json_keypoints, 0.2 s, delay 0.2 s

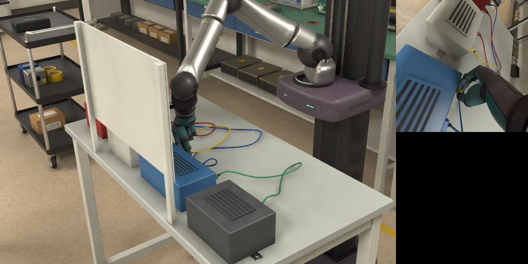R 560 -34 53, -5 35 -94, -19 -92 -33, 6, tips 13 36 124, 24 56 126, 7 56 126, -10 43 55, -22 42 51. Base. Camera 1279 1185 825, -48 -76 -45, -83 55 -5
{"arm": {"points": [565.3, -75.6, 165.4, 562.2, -22.2, 57.2, 557.3, -45.8, 48.7], "thumb": [12.9, 35.6, 124.2], "index": [24.4, 55.8, 125.9], "middle": [6.7, 56.5, 125.6], "ring": [-9.8, 43.3, 55.5], "little": [-22.0, 41.6, 50.7]}, "base": [0.0, 0.0, 0.000]}

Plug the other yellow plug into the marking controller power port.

{"arm": {"points": [579.1, -73.9, 167.3, 576.0, -23.0, 58.2, 572.2, -41.5, 51.5], "thumb": [17.9, 61.6, 113.2], "index": [21.4, 41.8, 119.9], "middle": [5.2, 43.4, 119.6], "ring": [-9.9, 42.7, 55.6], "little": [-21.6, 41.6, 50.7]}, "base": [0.1, 0.0, 0.000]}
